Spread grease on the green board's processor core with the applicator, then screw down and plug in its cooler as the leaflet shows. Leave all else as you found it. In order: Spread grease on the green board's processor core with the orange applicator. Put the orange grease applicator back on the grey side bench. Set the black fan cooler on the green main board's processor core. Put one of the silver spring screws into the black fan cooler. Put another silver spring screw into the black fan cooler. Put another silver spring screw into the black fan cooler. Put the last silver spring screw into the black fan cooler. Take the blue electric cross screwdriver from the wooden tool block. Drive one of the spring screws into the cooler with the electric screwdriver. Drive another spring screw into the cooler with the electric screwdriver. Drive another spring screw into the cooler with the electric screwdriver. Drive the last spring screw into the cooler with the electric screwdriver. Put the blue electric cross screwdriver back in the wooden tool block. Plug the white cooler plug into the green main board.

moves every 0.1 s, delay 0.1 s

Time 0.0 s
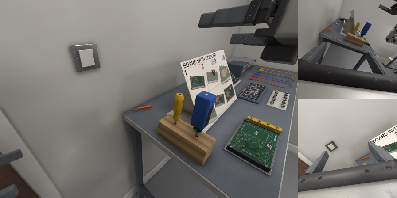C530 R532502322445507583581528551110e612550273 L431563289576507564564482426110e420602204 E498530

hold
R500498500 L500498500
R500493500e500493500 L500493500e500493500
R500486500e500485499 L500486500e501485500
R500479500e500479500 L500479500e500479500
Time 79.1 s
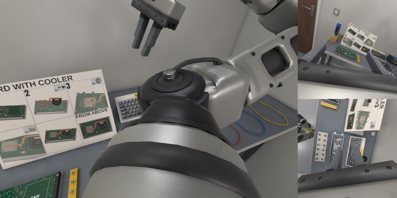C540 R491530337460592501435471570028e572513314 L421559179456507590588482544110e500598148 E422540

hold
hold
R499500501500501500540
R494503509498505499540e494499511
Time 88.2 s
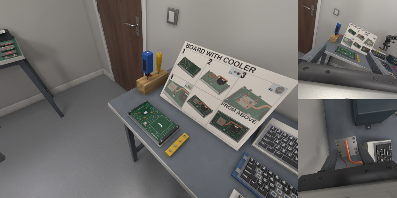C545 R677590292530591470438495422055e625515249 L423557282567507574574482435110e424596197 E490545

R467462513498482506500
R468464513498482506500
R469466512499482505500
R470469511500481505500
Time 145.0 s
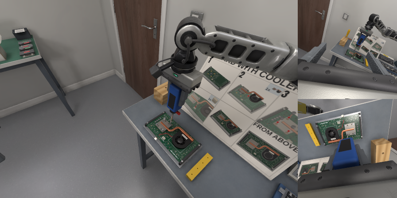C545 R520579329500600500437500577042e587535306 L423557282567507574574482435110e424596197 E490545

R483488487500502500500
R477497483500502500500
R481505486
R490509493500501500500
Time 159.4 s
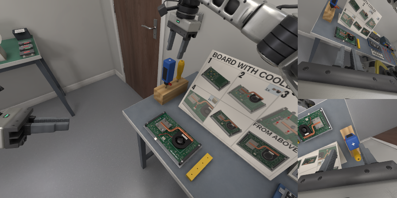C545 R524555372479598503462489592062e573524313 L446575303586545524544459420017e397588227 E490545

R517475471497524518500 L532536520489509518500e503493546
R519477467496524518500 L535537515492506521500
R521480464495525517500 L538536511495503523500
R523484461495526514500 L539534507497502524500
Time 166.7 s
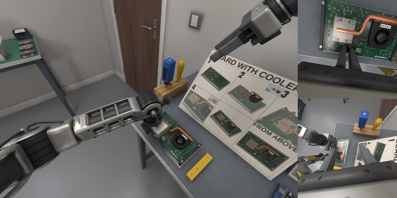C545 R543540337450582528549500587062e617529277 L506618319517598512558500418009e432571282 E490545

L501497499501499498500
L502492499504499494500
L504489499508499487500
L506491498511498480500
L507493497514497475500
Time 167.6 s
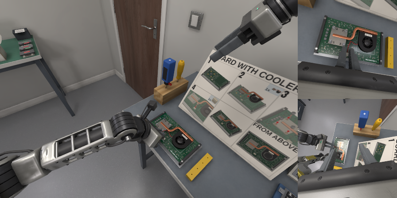C545 R543540337450582528549500587062e617529277 L511613317560569540561493421009e412584261 E490545

L507498495515498474500e495525450
L505499495513498478500e503523454
L503500497510498484500e506516466
L501500499506499490500
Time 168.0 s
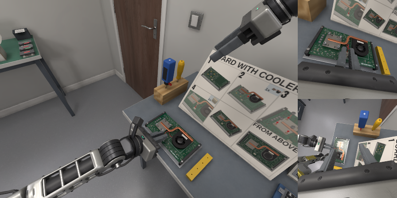C545 R543540337450582528549500587062e617529277 L513613315576536553560489421009e412593243 E490545

hold
hold
hold
L501502500e504504496
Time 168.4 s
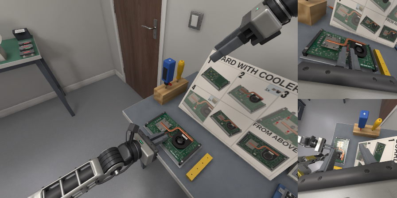C545 R543540337450582528550500587062e617529277 L513613315578530555560488421009e412594242 E490545

L501504500
L501505500500499500500
L501504500
L500502501e504502497
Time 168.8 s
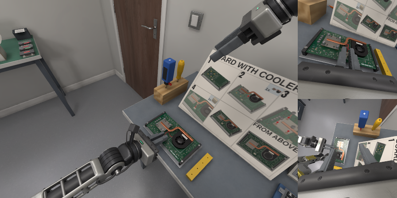C545 R543540337450582528550500587062e617529277 L513614315578530555560488421009e414595240 E490545

L500501503e503501498
L500501503501500499500e503501498
L500501501503500498500e502502496
L500501500507500497500e501502494
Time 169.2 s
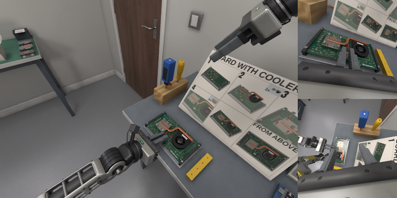C545 R543540337450582528549500587062e617529277 L513615316578528556560488421009e415596239 E490545

L500500500510499495500
L500500500511499494500
L500500499511499494500
L500501499511499494500
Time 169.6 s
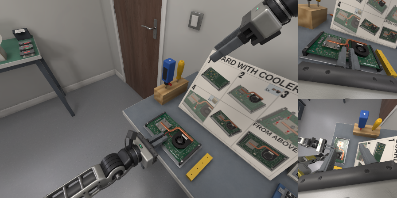C545 R543540337450582528549500587062e617529277 L513615315579515559561495421009e414596238 E490545

L500501499510500494500e497497508
L500501499506500496500
L500502499502500499500
hold
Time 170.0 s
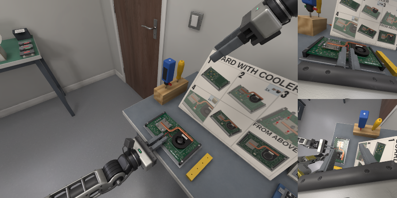C545 R543540337450582528550500587062e617529277 L513615315579502561561500421009e414595239 E490545

hold
hold
L500504500
L500505500
L500507500
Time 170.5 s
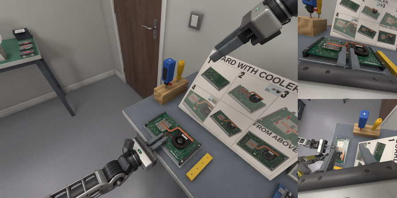C545 R543540337450582528550500587062e617529278 L513615315579501561561500421009e414595240 E490545

L500508500
L500509500
L501509500
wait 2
L501505500
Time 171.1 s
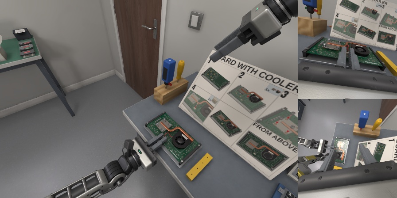C545 R543540337450582528549500587062e617529278 L513615315579500561561500421009e414595240 E490545

L501501500e498499500
L501499500e497499501
L500498500e498499502
Le499499501
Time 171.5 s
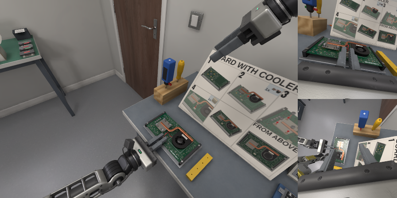C545 R543540337450582528550500587062e617529277 L513615315579503561561500421009e413595240 E490545

hold
hold
hold
hold
L501498500499500501500
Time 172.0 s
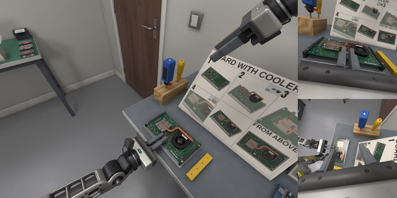C545 R543540337450582528549500587062e617529277 L513615315579503561561500421009e413595240 E490545

L501497500497500502500
L501497500493500504500
L501498500489501506500
L501500500487501507500
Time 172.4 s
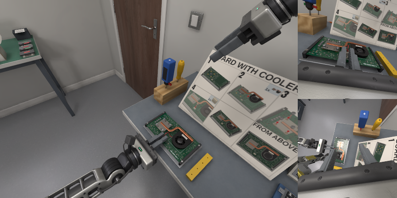C545 R543540337450582528549500587062e617529277 L513614315579513560560496420009e414596236 E490545

L500502500488501506500
L500503501492500504500
L500503501496500502500
L500502501500500500500
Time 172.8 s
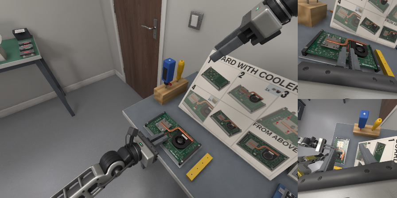C545 R543540337450582528550500587062e617529277 L513615315579525557560489421009e418598234 E490545

L500501502504500498500
L500501502509499496500
L500502500511499494500
L500502499512499493500
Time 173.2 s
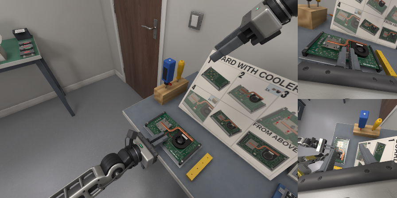C545 R543540337450582528550500587062e617529278 L513615316579514560561495421009e415597237 E490545

L499502499512500494500
L500501499508500496500
L500502499
hold
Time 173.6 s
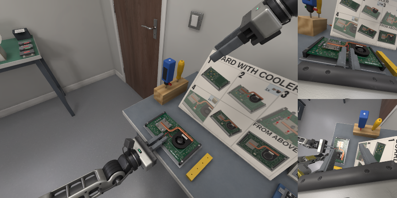C545 R543540337450582528550500587062e617529277 L513615315579502561561500421009e412594241 E490545

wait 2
L500503500
L500504500
L500506500
L500507500
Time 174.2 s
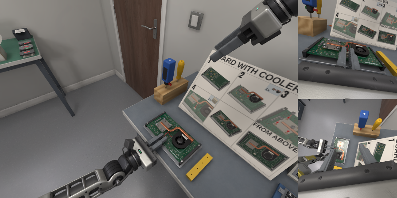C545 R543540337450582528550500587062e617529278 L513615315579501561561500421009e412594242 E490545

L500508500
L501509500
hold
hold
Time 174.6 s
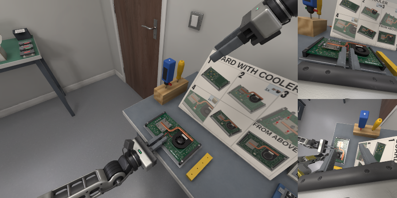C545 R543540337450582528550500587062e617529278 L513615315579500561561500421009e413594243 E490545

L501510500
L501512500
L501513500
L501514500
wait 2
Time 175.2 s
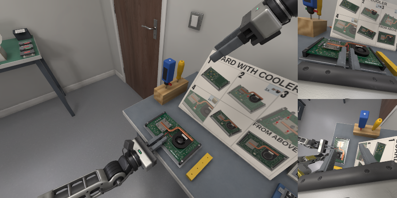C545 R543540337450582529550500587062e617529278 L513615315579499561561500421009e413594244 E490545

L501509500
L501505500
L501502500
L501501500498500502510
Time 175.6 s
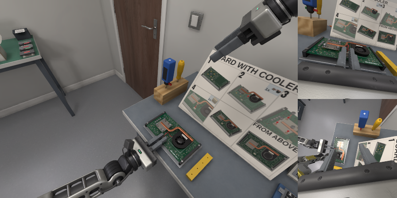C545 R543540337450582528550500587062e617529278 L513615315579502561561500421009e412594242 E490545

L501501500499500501506
hold
L500500500
L500499500
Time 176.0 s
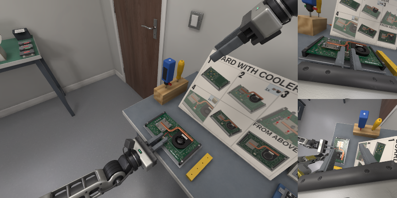C545 R543540337450582528550500587062e617529277 L513616315579503561561500421015e413594241 E490545

L500498500
L500497500
hold
L500499500
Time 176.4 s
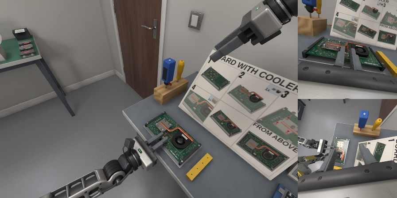C545 R543540337450582528549500587062e617529277 L513615315579503561561500421015e412594241 E490545

hold
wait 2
L500501499500500500485
hold
L500501499
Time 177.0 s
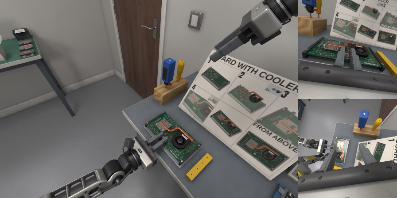C545 R543540337450582528549500587062e617529277 L513615315579503561561500421009e413594241 E490545

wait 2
L500502499
L500504499
L500505499
L500506499
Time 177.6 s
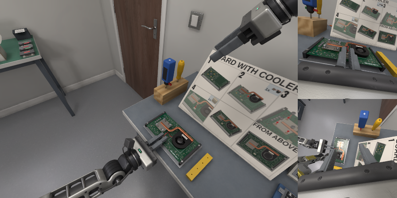C545 R543540337450582528550500587062e617529278 L513615315579502561561500421009e413594241 E490545

hold
hold
L500505499
L500503499
L500501499
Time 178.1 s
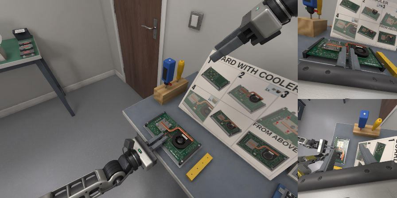C545 R543540337450582528550500587062e617529278 L513615315579501561561500421009e413594241 E490545

L500500499
L500499499
hold
hold
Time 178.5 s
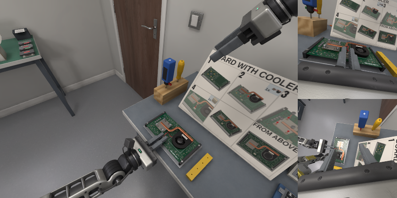C545 R543540337450582528550500587062e617529277 L513615315579503561561500421009e413594241 E490545

L500499499500501500517
L500500499
hold
hold
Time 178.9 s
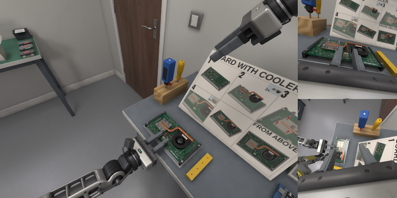C545 R543540337450582528549500587062e617529277 L513615315580503561561500420026e412594241 E490545

hold
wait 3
L493498495
L485495489499499500524
L480488484497499503500
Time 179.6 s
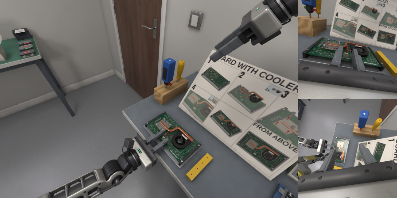C545 R543540337450582528549500587062e617529277 L511614313579503561561500421026e409593238 E490545

L478478482495500506500
L476470481494501509500
L475468480493501510500e497500456
L475469481493500510500e496497467
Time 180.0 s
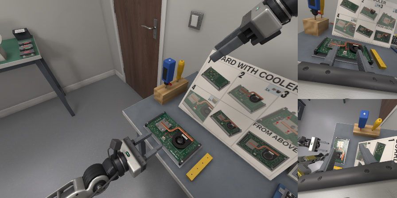C545 R543540337450582528549500587062e617529277 L501604306579515560561500420050e406594220 E490545

L476472484493499509500
L482478487495500506500
L489485491496500504500
L495493496498500502500
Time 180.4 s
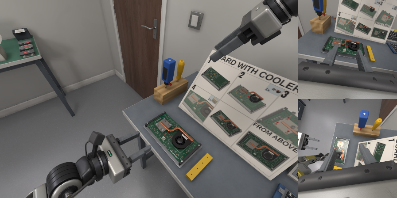C545 R543540337450582528549500587062e617529277 L492593299576529558561500421050e403592214 E490545

L499498499
hold
hold
hold
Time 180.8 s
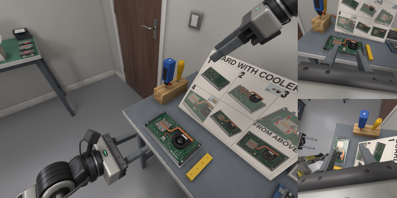C545 R543540337450582528550500587062e617529277 L491592298575531558561500421050e403591214 E490545

hold
hold
hold
hold
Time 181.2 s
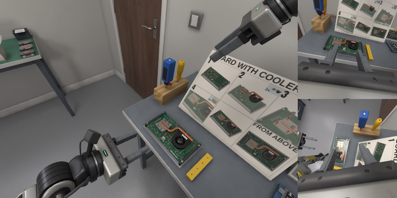C545 R543540337450582528550500587062e617529277 L491592298575531558561500421050e403591214 E490545

hold
hold
hold
hold
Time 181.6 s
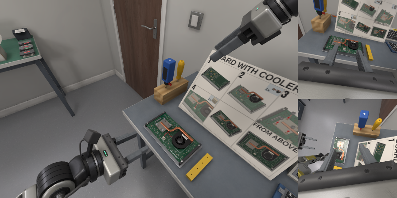C545 R543540337450582528550500587062e617529277 L491592298575531558561500421050e403591214 E490545

done
